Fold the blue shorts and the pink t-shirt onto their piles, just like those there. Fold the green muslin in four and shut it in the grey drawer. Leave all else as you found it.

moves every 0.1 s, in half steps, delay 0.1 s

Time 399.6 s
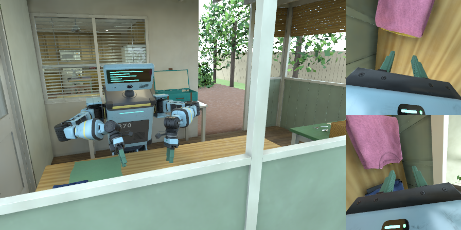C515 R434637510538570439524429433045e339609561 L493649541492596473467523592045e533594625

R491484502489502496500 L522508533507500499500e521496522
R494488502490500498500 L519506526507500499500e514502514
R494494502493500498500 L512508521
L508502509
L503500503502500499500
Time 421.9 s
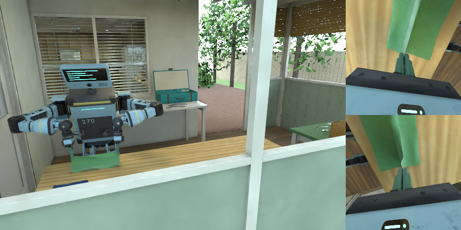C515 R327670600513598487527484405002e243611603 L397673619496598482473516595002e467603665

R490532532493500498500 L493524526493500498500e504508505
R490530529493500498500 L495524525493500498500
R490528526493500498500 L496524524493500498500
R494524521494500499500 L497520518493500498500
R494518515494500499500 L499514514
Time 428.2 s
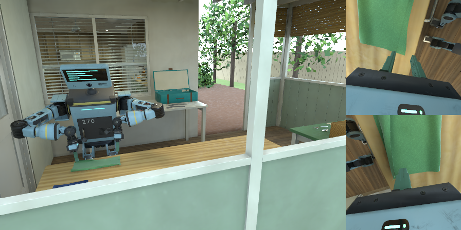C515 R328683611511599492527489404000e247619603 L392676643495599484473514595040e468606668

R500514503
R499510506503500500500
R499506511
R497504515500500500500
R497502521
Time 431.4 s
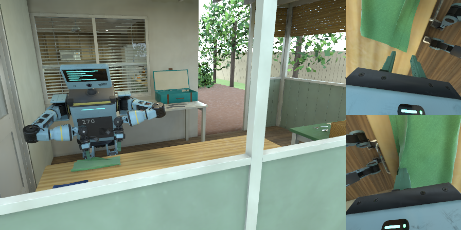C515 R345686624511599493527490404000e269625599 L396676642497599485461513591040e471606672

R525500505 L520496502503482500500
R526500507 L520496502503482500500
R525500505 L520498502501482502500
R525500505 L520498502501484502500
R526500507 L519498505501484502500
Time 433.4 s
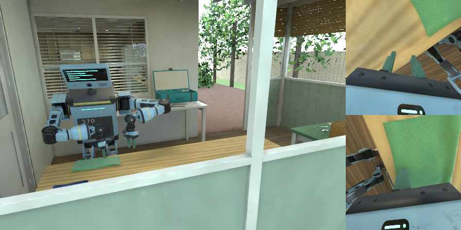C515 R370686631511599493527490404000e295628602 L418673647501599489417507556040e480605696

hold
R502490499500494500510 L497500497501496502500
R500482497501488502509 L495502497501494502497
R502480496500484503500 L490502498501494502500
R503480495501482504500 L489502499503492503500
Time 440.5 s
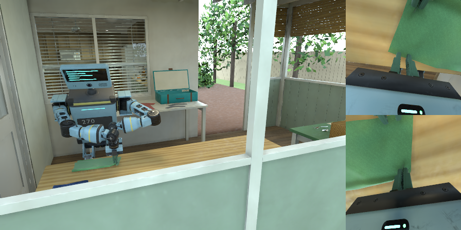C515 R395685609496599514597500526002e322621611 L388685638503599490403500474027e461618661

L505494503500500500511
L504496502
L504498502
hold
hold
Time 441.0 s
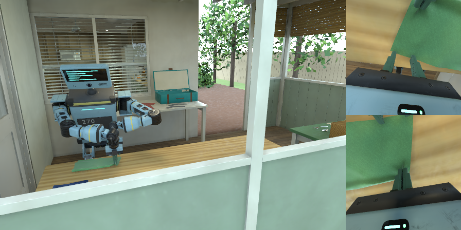C515 R395685609496599514597500526002e322620611 L389684639503599490403500474038e463618662

hold
L506506495500508500500e505492503
L515510490500514500500
L518512488500516500500
L515514490500514500500
L509512495500508500500
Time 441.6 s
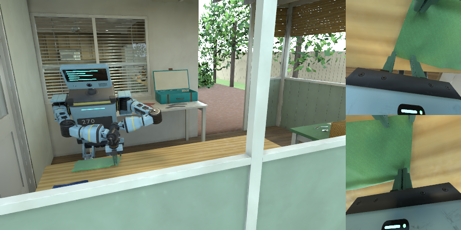C515 R395685609496599514597500526002e322620611 L392686636502599490401500484038e465616664

L502510499
L500510500
L500508500
L500506500500500500497
hold
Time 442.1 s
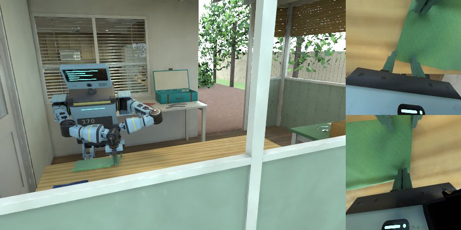C515 R395685609496599514597500526002e322620611 L393688636501599490401500486037e465617665

hold
hold
hold
L500506500500500500497
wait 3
L500506500500500500497
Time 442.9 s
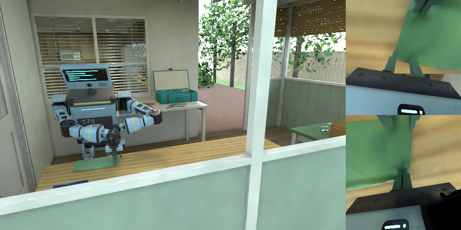C515 R395685609496599514597500526002e322620611 L393688636501599490401500486033e465617665

hold
L500506500500500500497
hold
L500506500500498500497
hold
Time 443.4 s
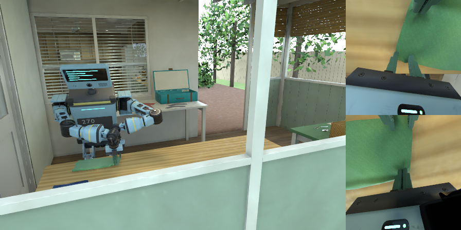C515 R395685609496599514597500526002e322620611 L393688636501599490401500486025e465617665

L500506500500500500497
hold
L497506500500500500497
hold
hold
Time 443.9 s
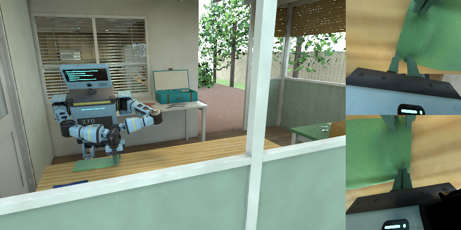C515 R395685609496599514597500526002e322620611 L392688636501599489401500486021e464617664

hold
L500506500500500500497
L498506501
hold
L500506500500500500497
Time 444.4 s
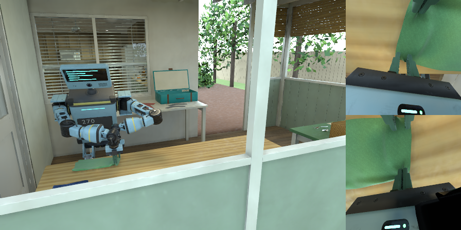C515 R395685609496599514597500526002e322620611 L392688636501599489401500486018e464617664

hold
hold
L500506500502500499497
hold
L497506500500500500493
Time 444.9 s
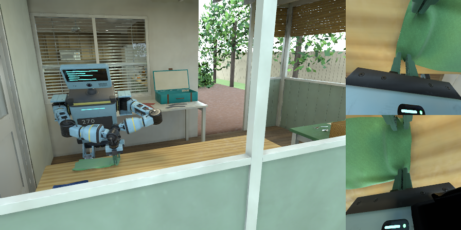C515 R395685609496599514597500526002e322620611 L392688636502599490401500487014e464617664

L496506501500500500493
L497506500
L497506500500498500495
hold
hold
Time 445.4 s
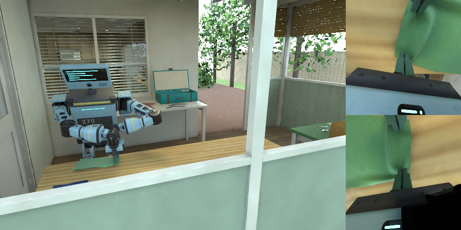C515 R395685609496599514597500526002e322620611 L392688636502599489401500486002e463618663

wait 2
L500502500
L500496500
L500490500
L500484500
L500486500
L498490501
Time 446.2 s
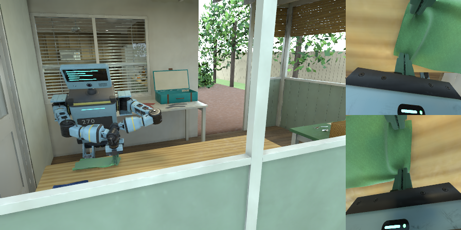C515 R395685609496599514597500526002e322620611 L392685636502599489401500486002e464616663

L498494501
hold
hold
hold
R503502500
R506502501
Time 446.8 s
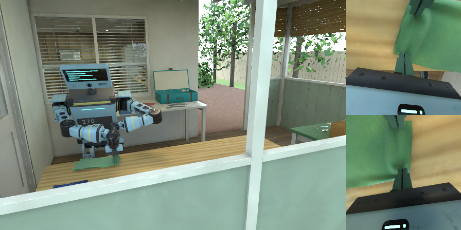C515 R395685609496599514597500526002e322621611 L391684636502599489401500486002e464616663

R507502502
R508502504
R510502502
R511502501
R510502502
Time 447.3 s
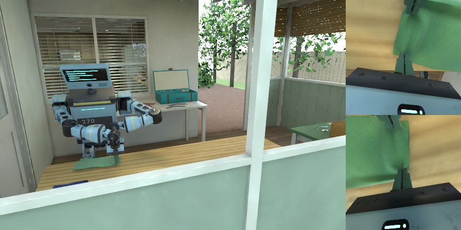C515 R398685609496599514597500526002e325621613 L391684636502599489401500486002e464616663

R510502502
R508502501
R507500502
hold
hold
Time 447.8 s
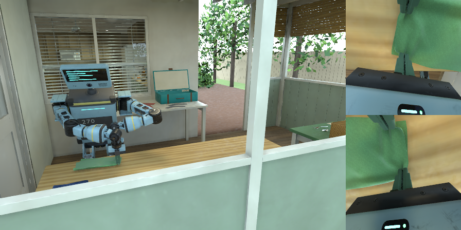C515 R400685610496599514597500526002e327621614 L391684636502599489401500486002e464616663

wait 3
R499502498 L501504502
L503508500
R496502498 L503510500
R496502498500500500510 L501508502500500500510
R496502498500500500508 L500504500500500500508
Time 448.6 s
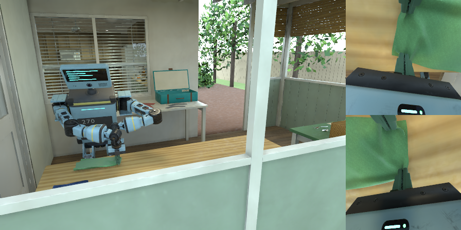C515 R399686609496599514597500526002e326621614 L392686636502599489401500486002e464617664

hold
hold
R501500502500500500510 L500500500500500500511
R500500500 L500498500
hold
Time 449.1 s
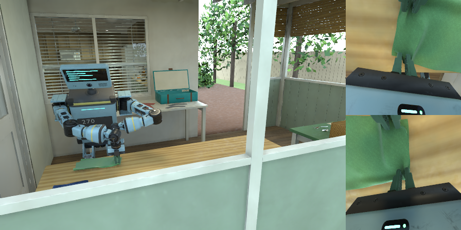C515 R399686609496599514597500526019e326621614 L392686636502599490401500486021e464617664

R498498501
hold
R500500500
hold
hold
R500500500
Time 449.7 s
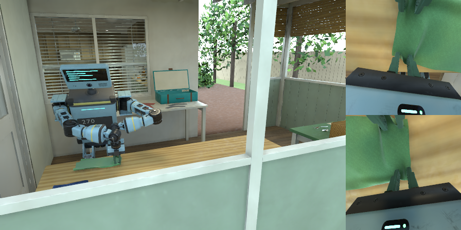C515 R399686609496599514597500526020e325621613 L392686636502599490401500486021e464617664

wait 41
R500500500500500500510 L500500500500500500510
R500498500
R499496498 L500496500
R496490498 L497490500e499488496
R490482498 L494482499500498500500
R487474497 L489476499500496500500
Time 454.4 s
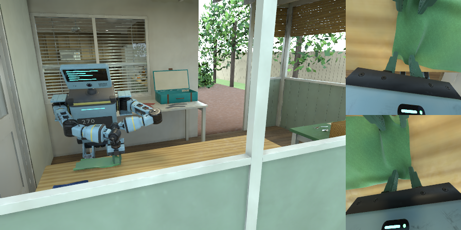C515 R398684609496599514597500526030e324620612 L392684636502599489401500486031e464615663

R483470496 L486470496500494500500
R481472495e479480481 L483474496500494500500
R479480494500500500497 L481482495500496500497
R475490495 L476490493500496500500
R471498493500500500496 L471496490500496500495
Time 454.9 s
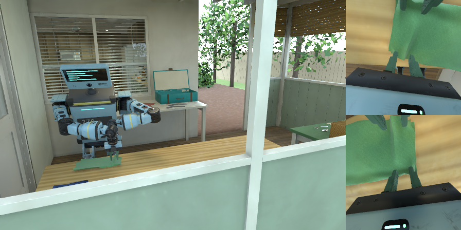C515 R393677608497599513597500526027e318616607 L387678635502599490402500481027e460613658

R464500491 L463502489
R457502491501500502497 L456502487500498500500
R450502489 L449502485e454502460
R447502489503500500497 L442502483498498501494e447502458
R441502489 L437502480
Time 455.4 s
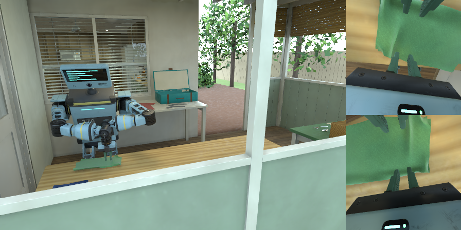C515 R381677605496599514597500526018e305617602 L375678631502599489402500479018e448615648

R439502488504500502497 L431502479500498500497
R437500487 L428500479499496498500
R435502486503500500497e439496485 L428502479
R433504488503500500500e436494488 L428502476497498500500
R435502486 L430502477498498501495
